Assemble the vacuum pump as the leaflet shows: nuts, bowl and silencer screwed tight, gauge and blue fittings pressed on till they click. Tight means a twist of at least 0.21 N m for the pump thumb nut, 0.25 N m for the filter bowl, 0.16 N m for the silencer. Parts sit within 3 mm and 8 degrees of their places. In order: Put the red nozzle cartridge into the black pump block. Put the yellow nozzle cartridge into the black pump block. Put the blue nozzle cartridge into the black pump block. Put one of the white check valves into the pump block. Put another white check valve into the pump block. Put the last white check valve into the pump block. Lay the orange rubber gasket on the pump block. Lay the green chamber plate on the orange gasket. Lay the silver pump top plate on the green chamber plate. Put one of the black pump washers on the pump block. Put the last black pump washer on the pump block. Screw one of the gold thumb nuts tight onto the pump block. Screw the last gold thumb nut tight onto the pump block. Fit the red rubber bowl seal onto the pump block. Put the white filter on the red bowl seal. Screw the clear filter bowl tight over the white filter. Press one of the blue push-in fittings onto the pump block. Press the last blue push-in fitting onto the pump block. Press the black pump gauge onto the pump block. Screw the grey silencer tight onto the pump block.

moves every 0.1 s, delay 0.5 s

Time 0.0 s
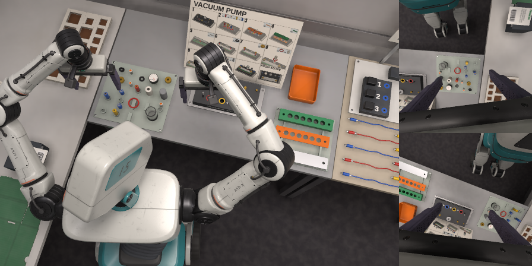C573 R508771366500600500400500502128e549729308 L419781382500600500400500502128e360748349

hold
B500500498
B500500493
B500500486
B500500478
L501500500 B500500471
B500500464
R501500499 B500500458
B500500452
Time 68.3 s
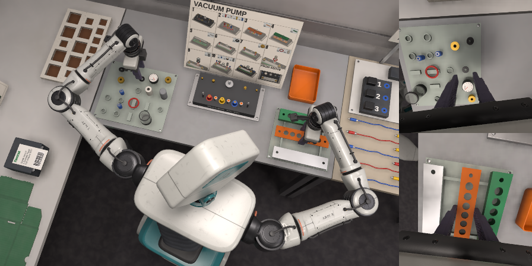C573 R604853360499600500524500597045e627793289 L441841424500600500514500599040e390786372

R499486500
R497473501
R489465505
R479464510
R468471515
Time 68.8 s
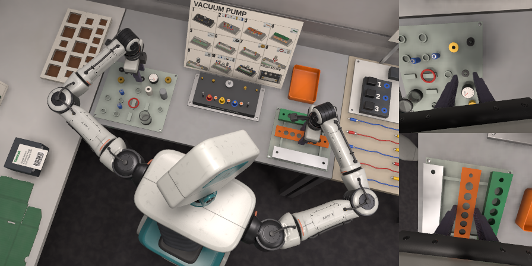C573 R604853360499600500524500597045e627793289 L441846424500600500515500599040e389788371

R460480518
R456488520
R454493520e478485533
R454494521e477480529
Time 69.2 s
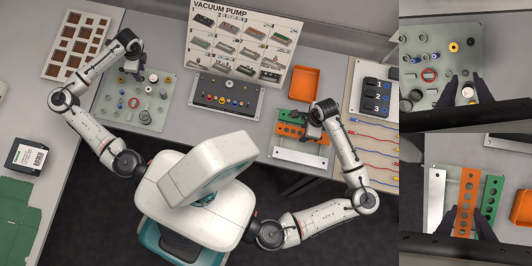C573 R601844361499600500524500597045e626789291 L441846424500600500514500599040e389788371

R455494521e474486530
R455495521e472494530
R455496521e469493529
R455495520e467493527
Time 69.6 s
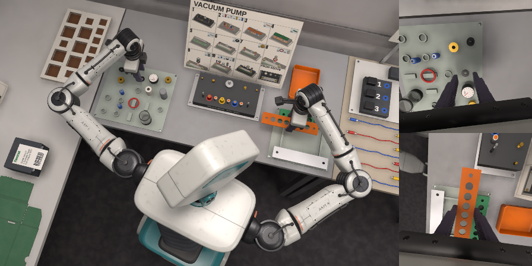C573 R585834369500600500524501597045e620785305 L441846424500600500514500599040e389788371

R455495520
R455495521
R455496521
R458500519
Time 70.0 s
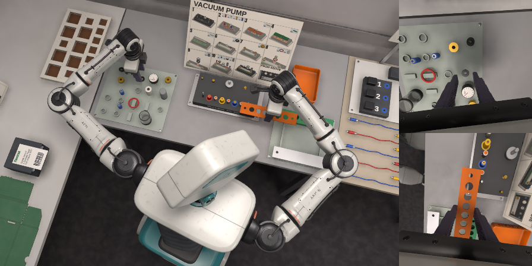C573 R565831378500600499524501597045e608779319 L441846424500600500514500599040e389788371

R463504517
R474509512
R485513507
R494510503
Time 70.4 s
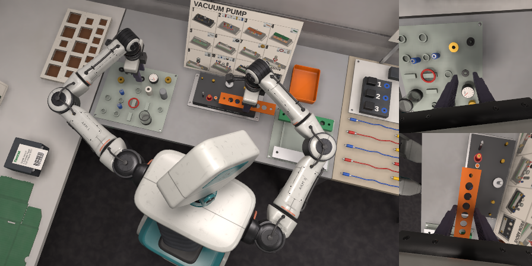C573 R545829387499600499524501597045e592776330 L441846424500600500514500599040e389788371

hold
hold
hold
R500503500
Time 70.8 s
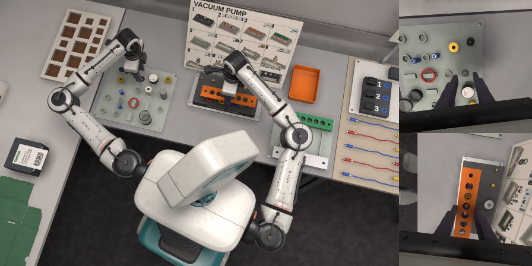C573 R529831394500600499524501597045e576777337 L441846424500600500514500599040e389788371

R500507500
R500508500
R501508500
R501510500e502502500
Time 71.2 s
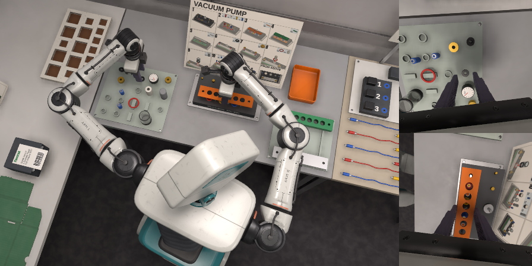C573 R527833395499600500524500597045e575778338 L441846424500600500514500599040e389788371

R500513500e502503500
R499515500
R500516500
R500515500
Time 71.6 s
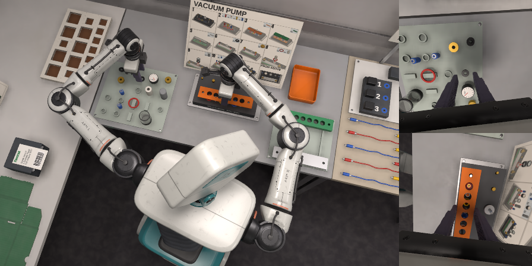C573 R527836395499600500524500597045e575780338 L441846424500600500514500599040e389788371

R500513500
R500507500
hold
hold
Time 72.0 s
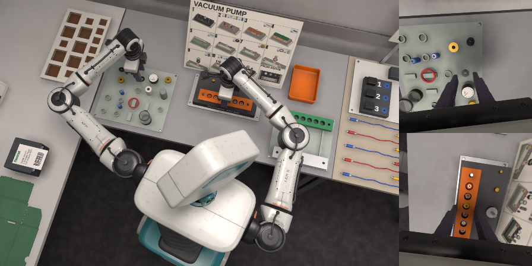C573 R527842395499600500524500597045e576782338 L441846424500600500514500599040e389788371

R500500500500500500511
hold
hold
hold
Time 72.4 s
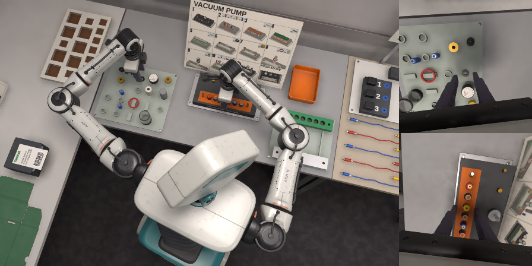C573 R527847395499600500524500597045e577784338 L441846424500600500514500599040e389788371

hold
hold
hold
hold
R503487500500500500506
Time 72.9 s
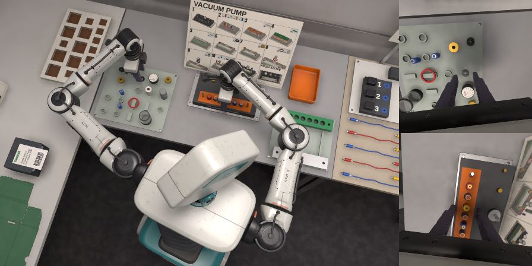C573 R528847395499600500524500597056e577784338 L441846424500600500514500599040e389788371

R508475498
R524475494
R539483491
R549492490e537495483
R551498489e537498481
R551501488e535502480
R551503488e532502479
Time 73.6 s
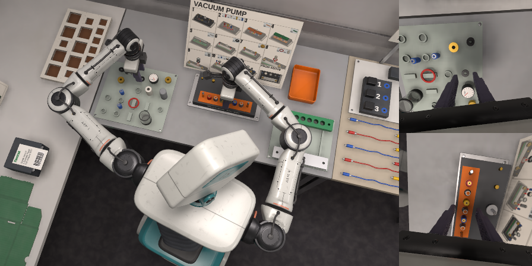C573 R530840394499600500524500597056e578782337 L441846424500600500514500599040e389788371

R551503489
R551502489
R551502488
R551502488499500499500
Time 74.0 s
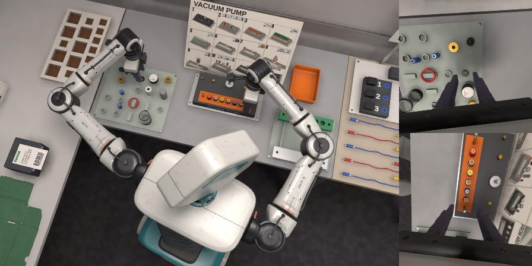C573 R552837390499600500524500597062e593780330 L441846424500600500514500599040e389788371

R551503488
R550504489e517501479
R547506490e515501479
R542509491e512502482
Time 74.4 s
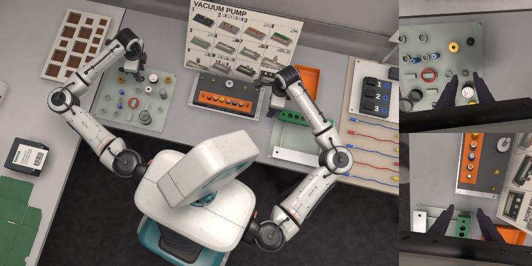C573 R574838385499600500524500597062e607781320 L441846424500600500514500599040e389788371

R530514493e508507489
R517515496e505508493
R507511498
hold
